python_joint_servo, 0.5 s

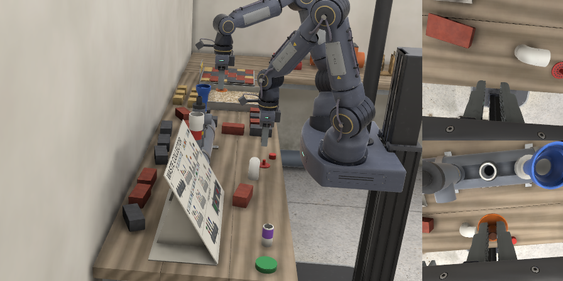R joints -28 32 -10 84 -14 72 24, 489 -100 314, 0 0 -100, 0 -100 0, 10. L joints -36 25 -13 128 -21 38 42, 321 99 182, 1 0 -100, 0 -100 0, 19. Torso joints 563. Base. Camera 415 1753 859, 5 -92 -38, -100 -7 5
right.servo_j([-0.492, 0.551, -0.179, 1.466, -0.252, 1.258, 0.422])
right.gripper.move(0.010)
left.servo_j([-0.635, 0.431, -0.231, 2.232, -0.373, 0.660, 0.734])
left.gripper.move(0.019)
torso.move(0.563)
base.move(0.000, 0.000, 0.000)

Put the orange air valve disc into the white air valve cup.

right.servo_j([-0.616, 0.894, -0.128, 0.940, -0.203, 1.489, 0.556])
right.gripper.move(0.000)
left.servo_j([-0.634, 0.431, -0.231, 2.233, -0.372, 0.660, 0.733])
